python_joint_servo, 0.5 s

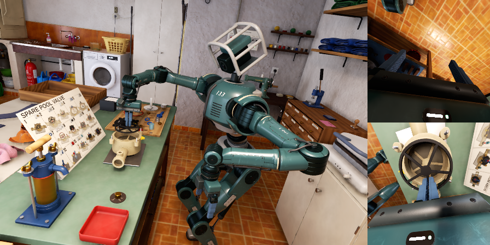R joints 99 15 -95 72 -81 90 -18, 535 -51 977, 1 0 -100, 96 -27 1, 4. L joints 99 100 -113 129 -101 80 -149, 281 403 853, 0 0 -100, 0 100 0, 110. Torso joints 357. Base. Camera 602 989 1437, -30 -87 -38, -95 27 12
right.servo_j([1.735, 0.262, -1.661, 1.252, -1.410, 1.569, -0.318])
right.gripper.move(0.004)
left.servo_j([1.721, 1.737, -1.977, 2.257, -1.755, 1.388, -2.599])
left.gripper.move(0.110)
torso.move(0.357)
base.move(0.000, 0.000, 0.000)

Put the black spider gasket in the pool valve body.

right.servo_j([1.711, 0.251, -1.672, 1.237, -1.419, 1.558, -0.323])
right.gripper.move(0.000)
